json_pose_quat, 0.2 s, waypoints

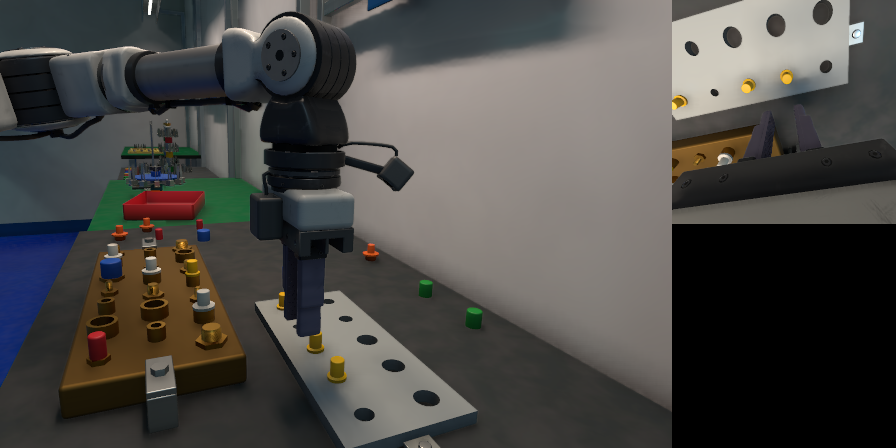R 765 -106 80, -1 -1 -100, -3 -100 1, 26. Base. Camera 623 -459 256, 43 87 -23, 90 -44 3
{"arm": {"position": [0.765, -0.106, 0.080], "rotation": [0.004, 1.000, -0.017, -0.004], "gripper": 0.026}, "base": [0.000, 0.000, 0.000]}

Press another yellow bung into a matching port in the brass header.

{"arm": {"position": [0.798, -0.119, 0.064], "rotation": [0.004, 1.000, -0.018, 0.003]}}
